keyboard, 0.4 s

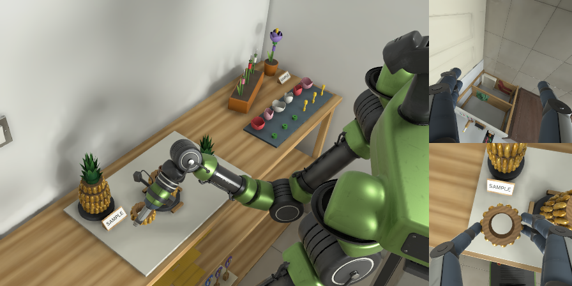R -131 1042 855, -39 91 16, 37 0 93, 64, tips 0 -40 145, 12 42 147, -12 41 146. L -328 1082 293, -45 88 -16, 82 33 -47, 126, tips 0 75 145, 12 -74 147, -12 -74 147. Camera 1953, 5 67 75, 100 -7 0

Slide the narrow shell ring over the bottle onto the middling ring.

R> d25 r53 w70 e6 x15
